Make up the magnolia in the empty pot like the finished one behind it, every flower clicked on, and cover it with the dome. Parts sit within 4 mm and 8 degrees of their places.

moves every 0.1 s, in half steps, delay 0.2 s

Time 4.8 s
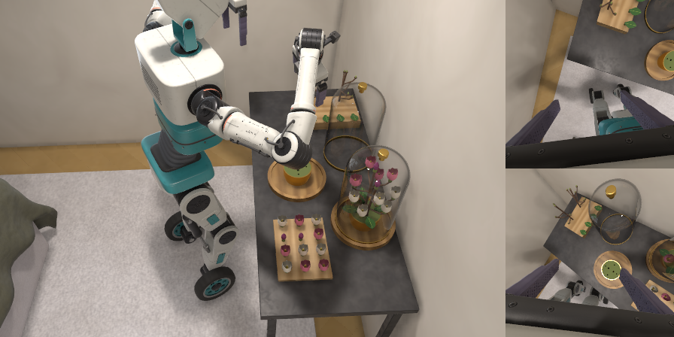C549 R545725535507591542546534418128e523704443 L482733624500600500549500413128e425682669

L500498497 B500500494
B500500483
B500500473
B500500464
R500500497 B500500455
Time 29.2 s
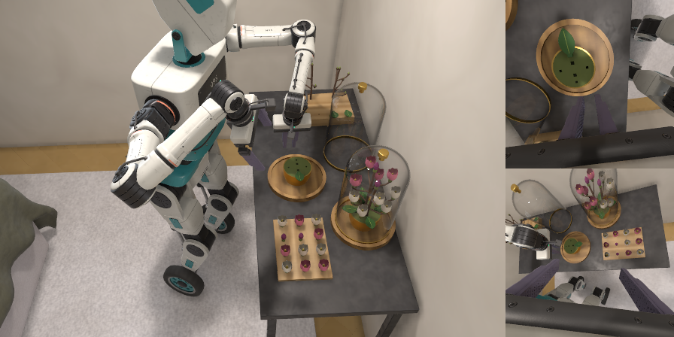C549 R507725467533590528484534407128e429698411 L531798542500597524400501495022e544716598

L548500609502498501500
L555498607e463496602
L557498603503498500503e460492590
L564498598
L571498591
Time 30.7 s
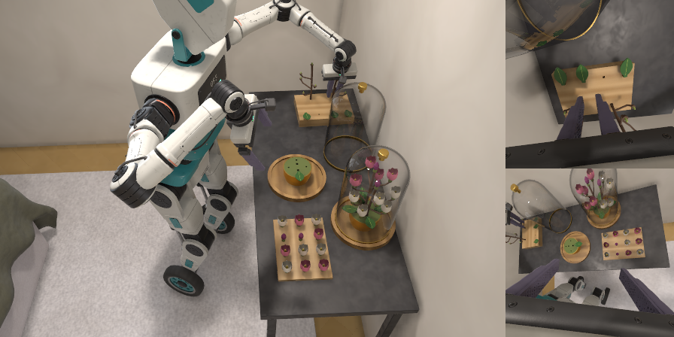C549 R507725467533590527484534407128e429698411 L583800613497597525400499491025e529716643

L501552498
L498532499
L500514497
L501504498
hold
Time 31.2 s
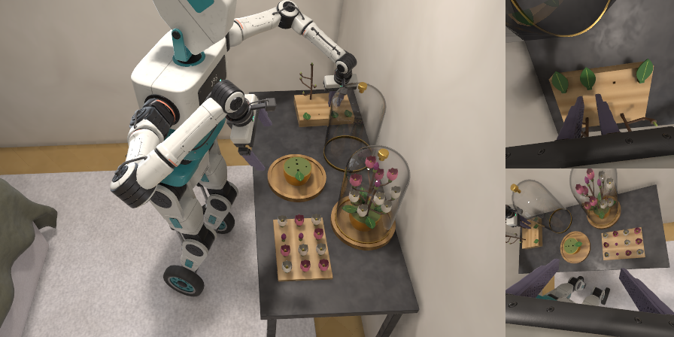C549 R507725467533590527484534407128e429698411 L585814614498597525400500491025e531722640

hold
L500506500
L498514499499502502497
L498526499
L498530499
L497526500498502499497
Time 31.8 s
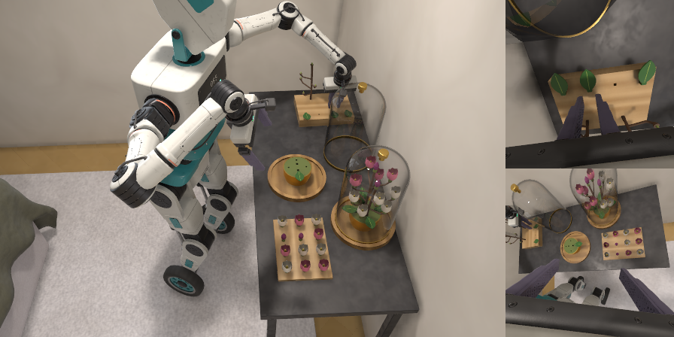C549 R507725467533590527484534407128e429698411 L585816614498597525400500492025e531723640

L499518502
L499510502
hold
hold
L500500500500500500497
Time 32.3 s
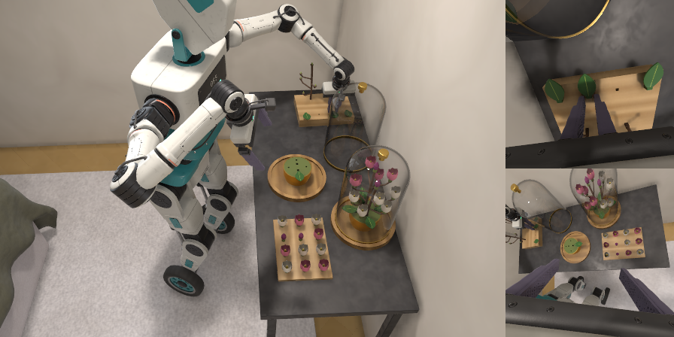C549 R507725467533590527484534407128e429698411 L585822614498597524400500493019e532725639

hold
L500500500500500500497
hold
L500500500500500500497
hold
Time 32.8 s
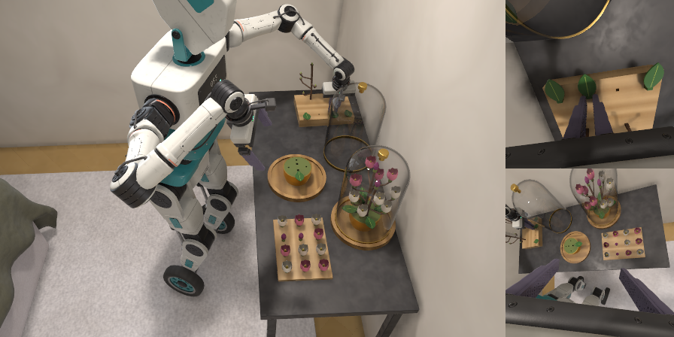C549 R507725467533590527484534407128e429698411 L585822614498597524400500493013e532725639

L500500500500500500497
hold
hold
hold
L500488500
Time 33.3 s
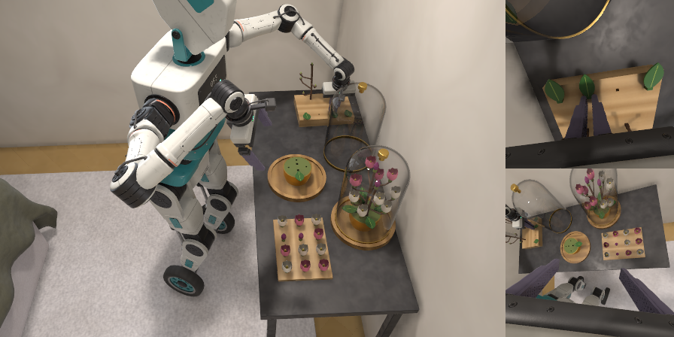C549 R507725467533590527484534407128e429698411 L585822614498597524400500493009e532725639

L500476500e502486501
L500466500e499482504
L500458500e497480508
L500448500
L498438499
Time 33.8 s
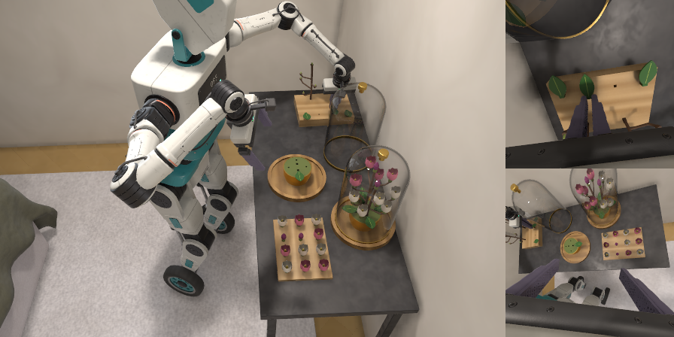C549 R507725467533590527484534407128e429698411 L585817614498597524400500493009e531723640

L497420498
L496406492
L488406476500510500500
L475416456502524501500
L461432435502538501500e501472496
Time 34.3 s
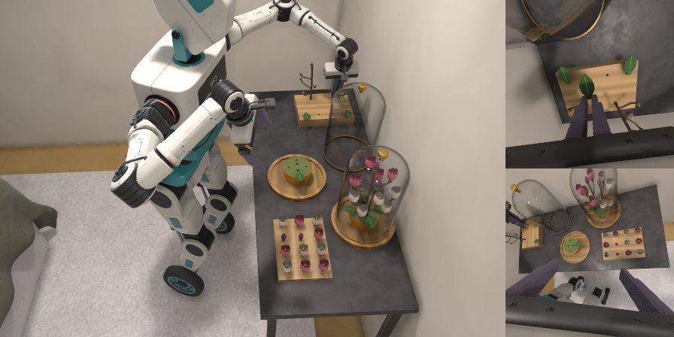C549 R507725467533590527484534407128e429698411 L584795613499597524400500494009e529716644

L453448417499546502500e503470490
L446466406499550502500
L442482404502550501500
L442496401500550500500
L442508401499550502500
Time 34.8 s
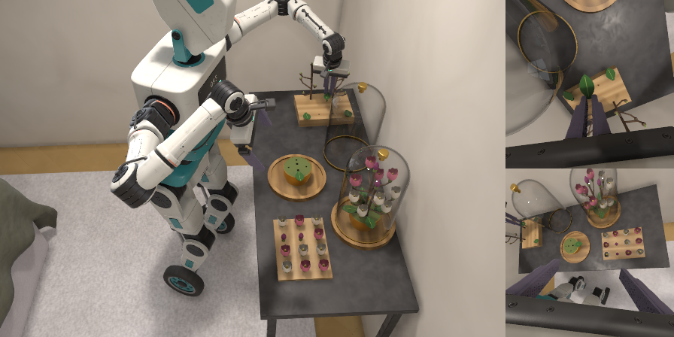C549 R507725467533590527484534407128e429698411 L572780592509597523406500534009e529709642

L443514399499550502500
L442520398499550502500e531494436
L442522398499548502500e530494430
L442526401498548503500e527500428
L444536402498550503500e524506425
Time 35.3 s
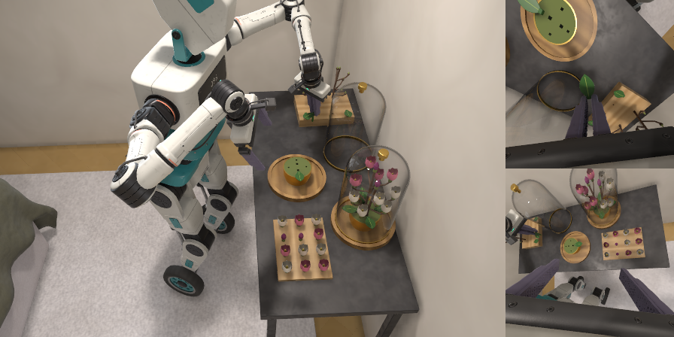C549 R507725467533590527484534407128e429698411 L556783564518597517432500573009e536708629

L446544406499552502500
L448554413499550502500
L453558419497546500500
L461554433497540500500
L468544446500532500500
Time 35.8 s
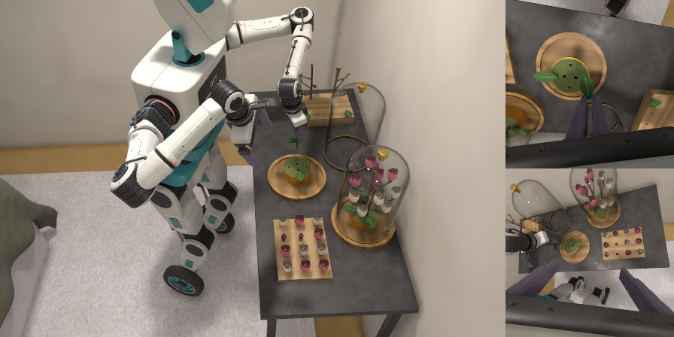C549 R507725467533590527484534407128e429698411 L541795538522597507473499596009e543710607

L478532463500522500500
L487520478497514500500
L494508491497506500500
L497502498
hold
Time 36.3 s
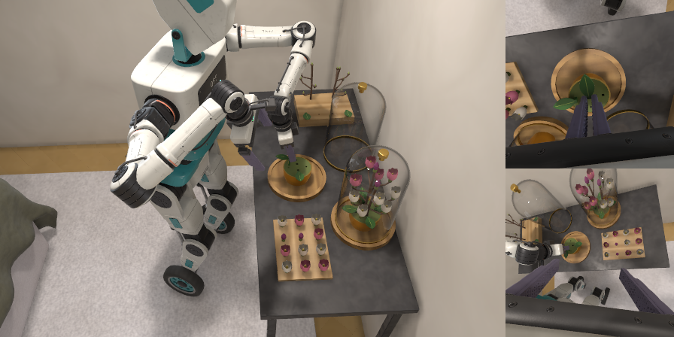C549 R507725467533590527484534407128e429698411 L535804527523597501496500600009e544717594

hold
hold
L502504501
L501506498
L501508498
L501510498
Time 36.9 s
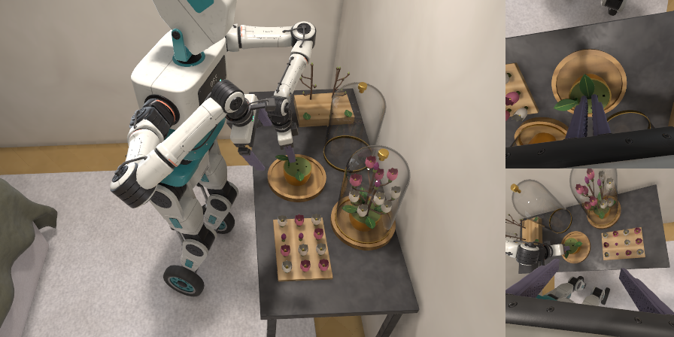C549 R507725467533590527484534407128e429698411 L534805527523597501496500600009e544717594

L500512500
L500512500
L500510500500502500500
L500510500
L500512500
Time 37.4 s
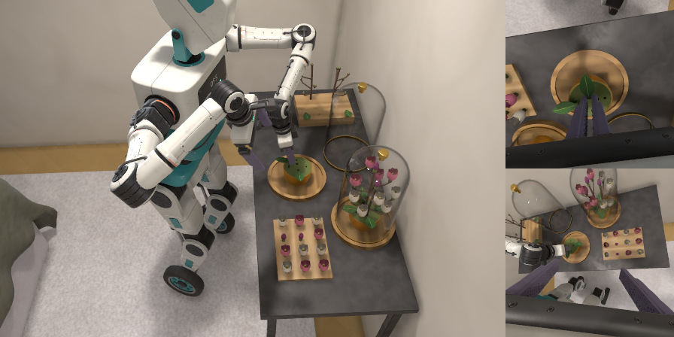C549 R507725467533590527484534407128e429698411 L535808527523597501496500600009e544719593

L500512500
L500510500
L500510500
L500512500
L500512500
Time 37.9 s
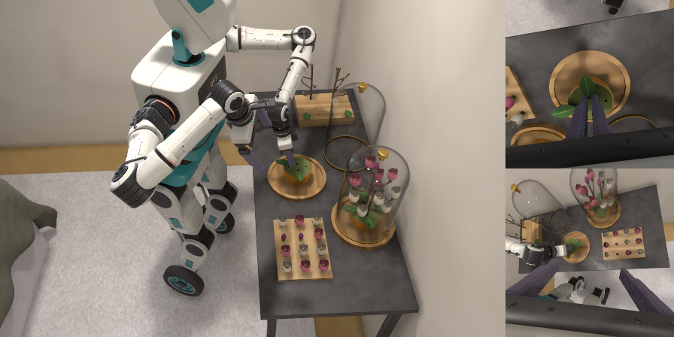C549 R507725467533590527484534407128e429698411 L535811527523597501497500600009e544721593

L500512500
L500510500
L500510500
hold
L500500500
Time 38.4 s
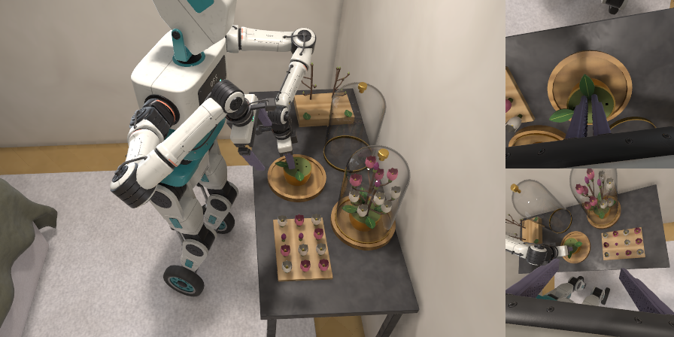C549 R507725467533590527484534407128e429698411 L535814527523597501497500600009e544723592

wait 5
L500500500500500500513
hold
hold
L500498500
hold
hold
hold
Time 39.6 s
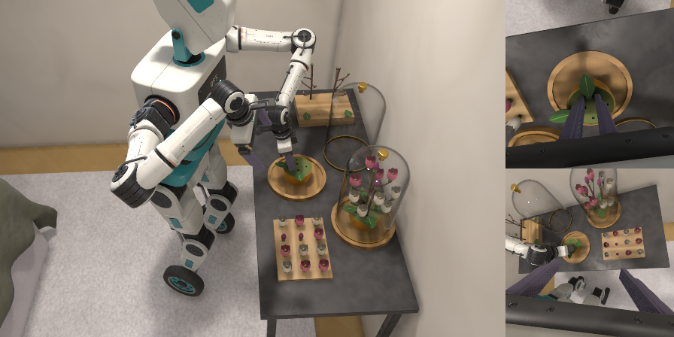C549 R507725467533590527484534407128e429698411 L534814527523597501497500600022e544723592

hold
L500490500
L500474500
L500452500
L500434500
L500416503
L500410510502498501500
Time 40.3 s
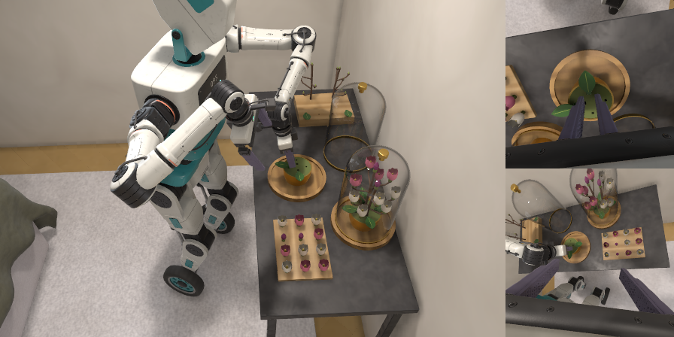C549 R507725467533590527484534407128e429698411 L534808527523597500497500600022e544720594

L503424530502488501500
L507444550500478500500
L511466578500466500500e491474568
L518482599500458500500
L535490607502454501500
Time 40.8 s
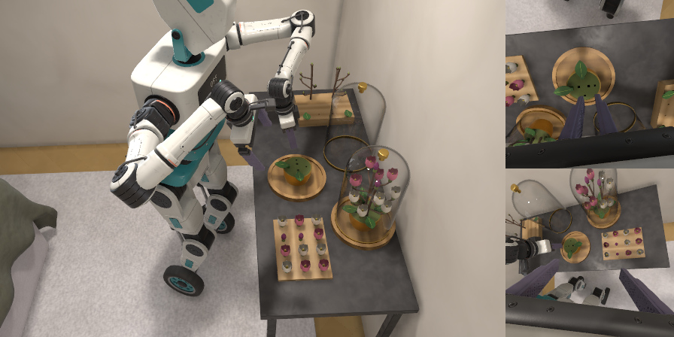C549 R507725467533590527484534407128e429698411 L535788533523597502489500599022e543709602

L549492607503452500500
L561494601503450500500
L569494597503452500500
L572492594501452498500e468502566
L572492594501452498503e468502559
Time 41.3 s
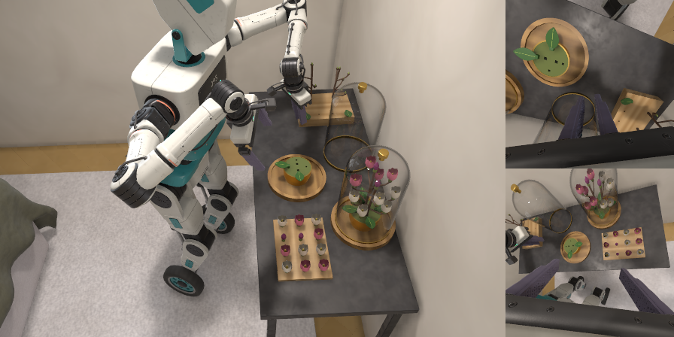C549 R507725467533590527484534407128e429698411 L546784561520597512447500585022e537709627

L573492593501452498500e472506547
L577494591503452500500e478506536
L580494586503452500500e486506522
L584494581501452498500e494504508
L588494576501452498500e506502492
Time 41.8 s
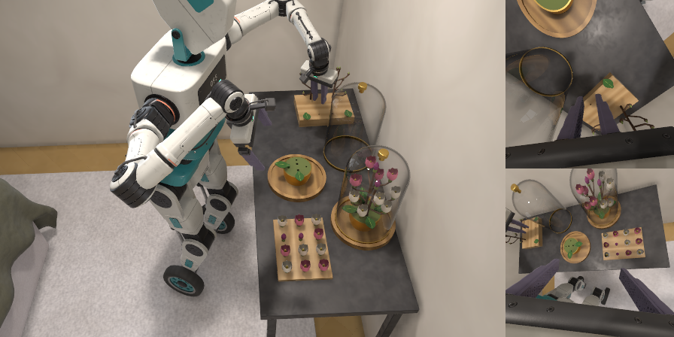C549 R507725467533590527484534407128e429698411 L566782587512597520415500553025e529710642

L590494570501454498500e516502479
L587506564502452497500e521500468
L581522556502452497500
L566544542501466498500
L547568528501484498500
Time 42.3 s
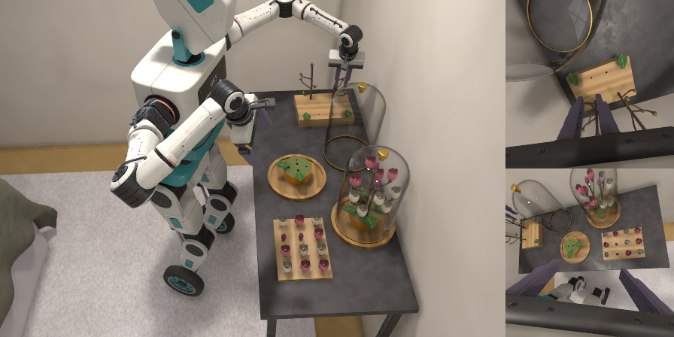C549 R507725467533590527484534407128e429698411 L589782608501597523400499509025e531711640

L526590515502494497500
L512604504
L504598498
L502578497
L502554497e504516488
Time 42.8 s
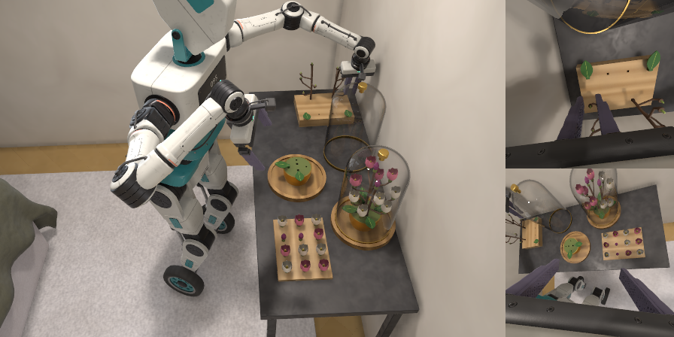C549 R507725467533590527484534407128e429698411 L600801616497597524400499491025e536720632

L501534498
L500514500
L498504499
hold
hold
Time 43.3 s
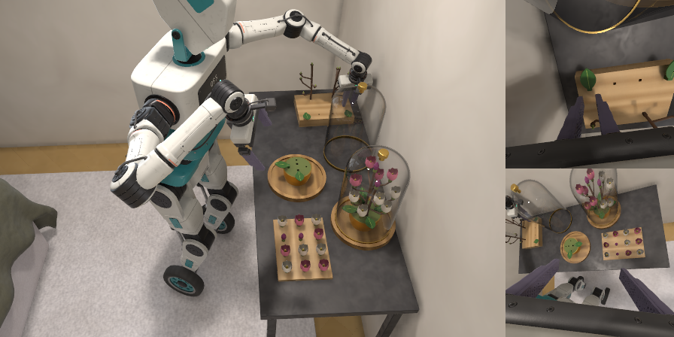C549 R507725467533590527484534407128e429698411 L600815615498597525400500491025e537725629

L500506500
L498514499500502500497
L498526499
L498532499
L498526499499500502497
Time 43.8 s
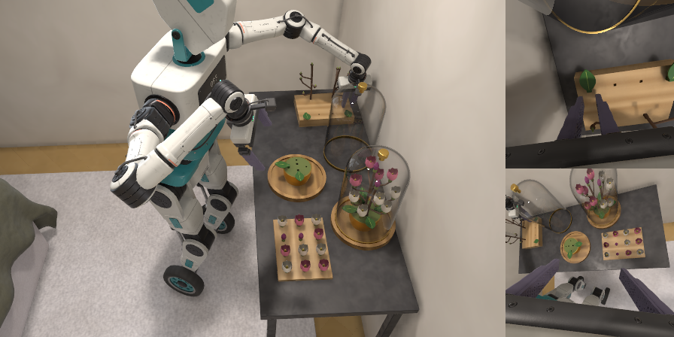C549 R507725467533590527484534407128e429698411 L600817615498597524400500492025e537726629

L498518499
L501508498500502500500
hold
L500500500
L500500500500500500497
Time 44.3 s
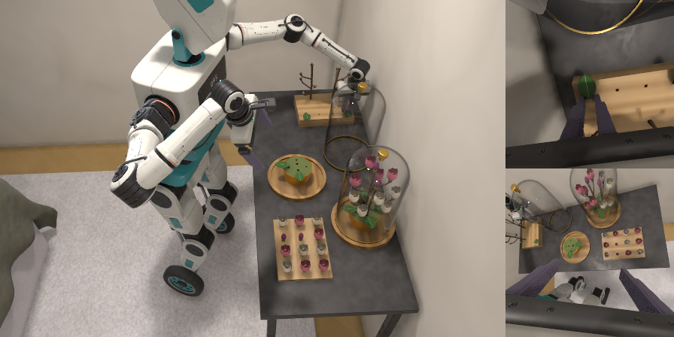C549 R507725467533590527484534407128e429698411 L600822615498597524400499493019e538729627

hold
L500500500500500500497
hold
L500500500500500500497
hold
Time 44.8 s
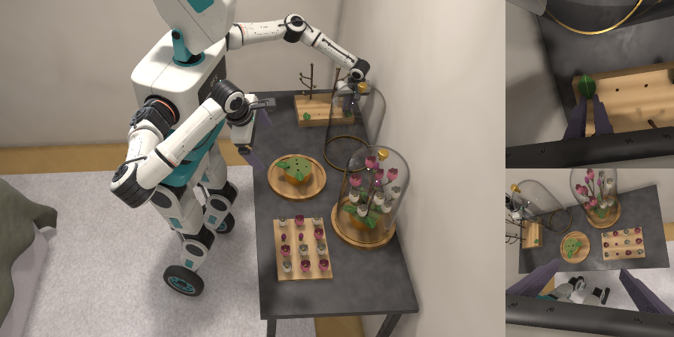C549 R507725467533590527484534407128e429698411 L600822615498597524400499493013e538729627

L500500500500500500497
hold
hold
L498488499
L498476499
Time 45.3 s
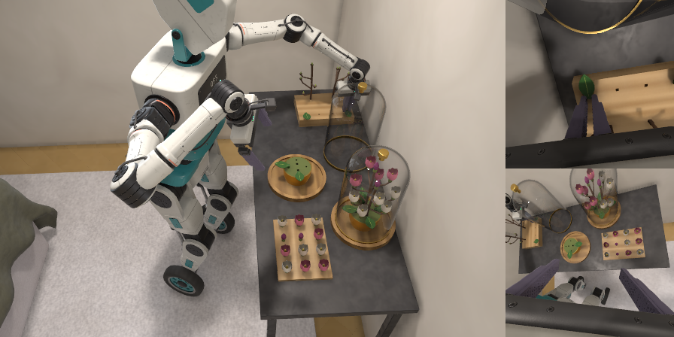C549 R507725467533590527484534407128e429698411 L600822615498597524400499493010e538729627

L501464498
L500454500
L500442500
L500432500
Re500500500 L492428497500498500500e491464518
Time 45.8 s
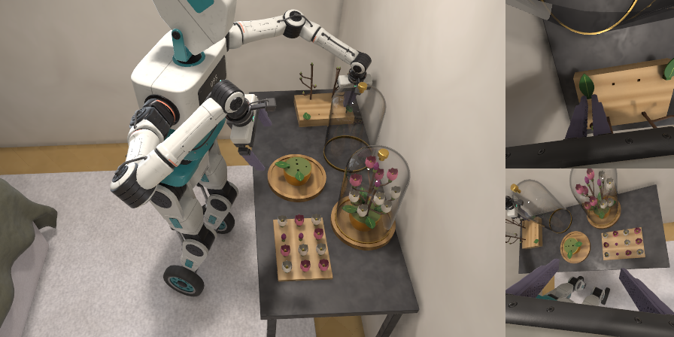C549 R507725467533590527484534407128e429698411 L600813615498597524400500493009e537725629

L483432492500494500500e487464520
L471452488500480500500e491474516
L462474484499464502500
L446490472499448502500
L428498463499436502500
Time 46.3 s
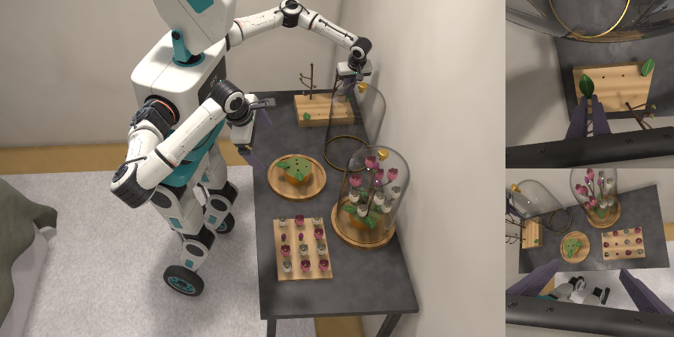C549 R507725467533590527484534407128e429698411 L595797613496597524402500482009e535717634

L417502457500430500500
L413502456500428500500
L413502452499426502500e486498522
L416504449499426502500
L419504444499426502500
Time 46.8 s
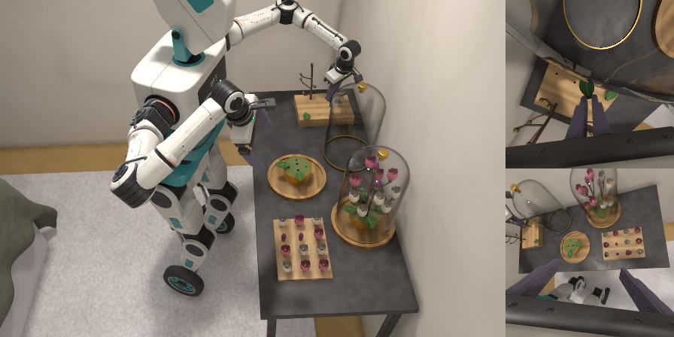C549 R507725467533590527484534407128e429698411 L574796602484597517430501428009e531717640

L424504438499426502500
L429502434499426502500
L432502431499426502500e492500511
L437504427499424502500e495498506
L441504423499424502500e500498500
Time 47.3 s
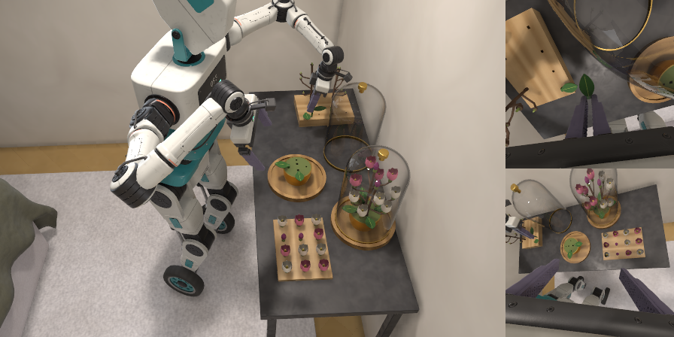C549 R507725467533590527484534407128e429698411 L554797585477597502493500400009e528718645

L443504422499426502500e504500495
L445504421500426500500e508500489
L448504423500426500500e512500484
L454502425497428500500e515498476
L471502428497434500500
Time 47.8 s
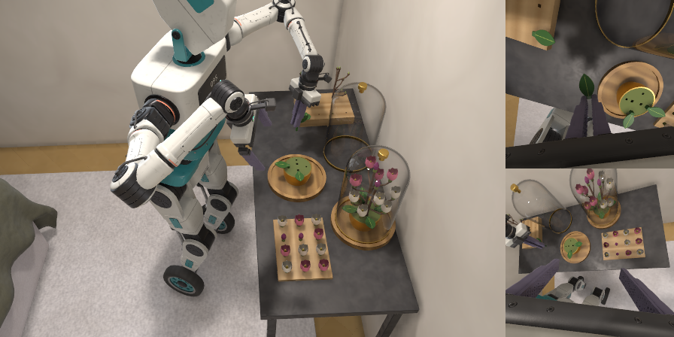C549 R507725467533590527484534407128e429698411 L538798564482597487559500419009e528717644

L486504432499438502500
L507504430500436500500
L519504432500440500500
Re499500502 L514502445500462500500e519546462
L507500468498482499500e502596487
